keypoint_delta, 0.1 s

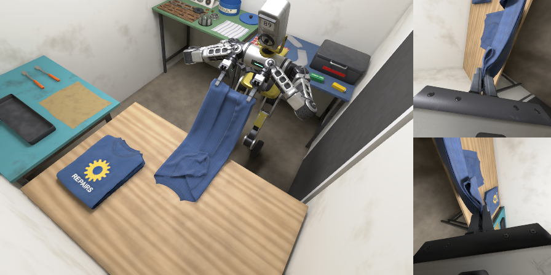R 122 766 927, -48 51 -72, -28 -86 -42, 4. L 279 766 821, -47 51 -72, 28 86 43, 5. Base. Camera 1841, 7 80 60, 100 -8 0

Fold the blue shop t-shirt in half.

R505490506498496498501504502 L505490506500504502498496498
